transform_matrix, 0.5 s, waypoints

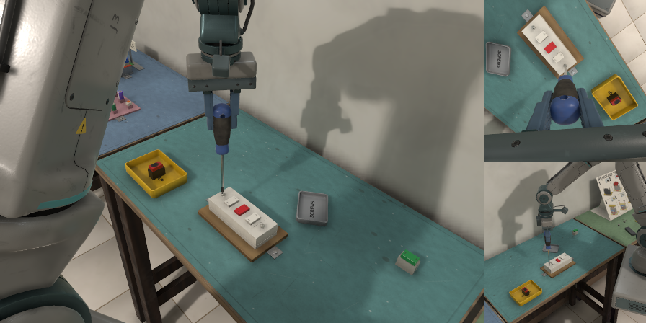R 535 18 224, 1 0 -100, -47 88 0, 31. Base. Camera -13 -214 589, 75 26 -61, 34 -94 2
matrix: -0.882 -0.471 0.005 0.535 -0.471 0.882 0.000 0.018 -0.005 -0.002 -1.000 0.224; gripper: 0.031
base: 0.000 0.000 0.000

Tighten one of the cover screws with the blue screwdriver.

matrix: 0.126 -0.992 0.005 0.535 -0.992 -0.126 -0.002 0.018 0.002 -0.005 -1.000 0.222; gripper: 0.022
